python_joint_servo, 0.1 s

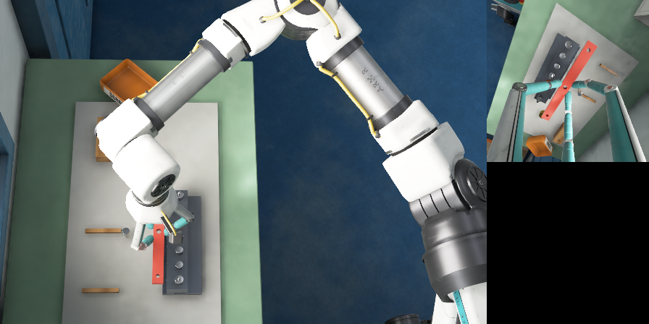R joints -47 121 46 100 -73 77 -139, 516 -311 118, -1 0 -100, 99 -15 -1, 20, tips 0 -20 199, 12 8 198, -12 8 198. Torso joints 281. Base. Camera 540 179 1544, -13 -39 -91, -98 18 7
arm.servo_j([-0.828, 2.116, 0.811, 1.739, -1.283, 1.349, -2.434])
arm.gripper.move(0.020)
arm.move_thumb(0.000, -0.020, 0.199)
arm.move_index(0.012, 0.008, 0.198)
arm.move_middle(-0.012, 0.008, 0.198)
torso.move(0.281)
base.move(0.000, 0.000, 0.000)

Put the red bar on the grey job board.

arm.servo_j([-0.931, 2.245, 0.838, 1.524, -1.221, 1.314, -2.531])
arm.gripper.move(0.005)
arm.move_thumb(0.000, -0.011, 0.197)
arm.move_index(0.013, 0.002, 0.197)
arm.move_middle(-0.011, 0.002, 0.197)
